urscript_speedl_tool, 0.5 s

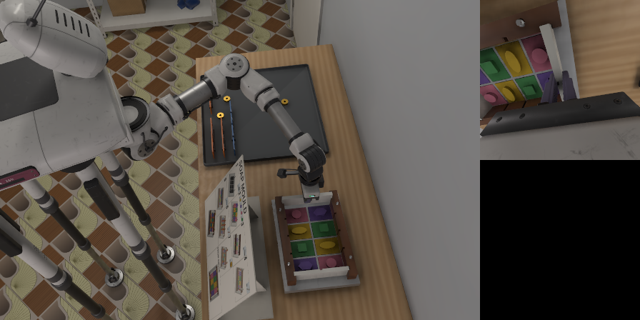R 134 1259 708, 0 100 0, -8 0 100, 11. Base. Camera 1336, -6 82 57, 100 7 0

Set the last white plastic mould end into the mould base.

speedl(in_tool([0.000, 0.000, 0.035, 0.00, 0.00, 0.00]), a=5)
rq_move(240)
set_base([0.000, 0.000, 0.000])
